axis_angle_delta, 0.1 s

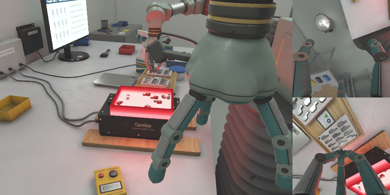R 488 -376 167, 0 1 -100, -26 97 1, 0, tips 0 -9 146, 6 5 147, -5 2 146. L 398 389 327, 0 0 -100, 0 -100 0, 142, tips 0 82 147, 71 -41 147, -71 -41 147. Base. Camera 477 626 517, 3 -89 -45, -100 -5 2

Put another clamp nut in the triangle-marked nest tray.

right position: 0.7 -8.5 -1.0; rotation: -0.01 0.01 -1.00 23.5; thumb: 0.0 1.1 -0.6; index: -1.5 -0.9 -1.0; middle: 1.4 -0.7 -0.9
left position: 0.0 0.0 0.0; rotation: 0.80 0.60 0.00 0.1
base: 0.0 0.0 0.0
